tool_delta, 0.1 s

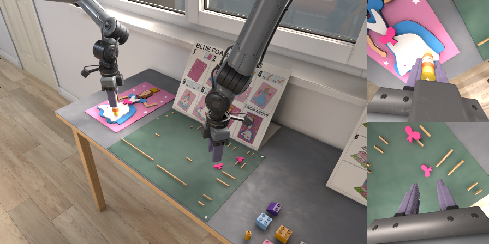R 102 610 646, 0 100 0, 18 0 -98, 38. L -274 592 924, -1 100 0, -2 0 -100, 26. Base. Camera 1391, 0 60 80, 100 0 0

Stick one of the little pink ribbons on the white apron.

R500500506500500500486 L500500503500500500489
